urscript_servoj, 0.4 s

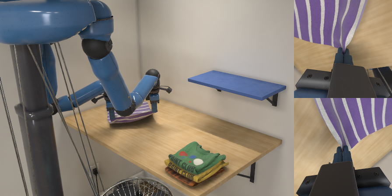R joints -23 23 83 6 -93 -121, 573 15 97, 18 18 -97, 56 79 25, 6. L joints -22 -10 122 -12 -107 -16, 372 147 76, 14 16 -98, -55 -81 -21, 6. Torso joints 672. Base. Camera -617 -1297 815, 62 71 -34, 75 -67 -4
servoj([-0.3987, 0.4051, 1.4565, 0.0977, -1.6249, -2.1056]) # right
rq_move(239) # right
servoj([-0.3812, -0.1824, 2.1273, -0.2102, -1.8632, -0.2829]) # left
rq_move(239) # left
set_torso([0.672])
set_base([0.000, 0.000, 0.0000])

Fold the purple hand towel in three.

servoj([-0.3762, 0.3774, 1.6142, 0.1130, -1.6303, -2.0332]) # right
rq_move(235) # right
servoj([-0.3905, -0.1353, 2.2324, -0.3367, -1.9137, -0.4401]) # left
rq_move(235) # left
set_base([0.000, 0.000, -0.0002])
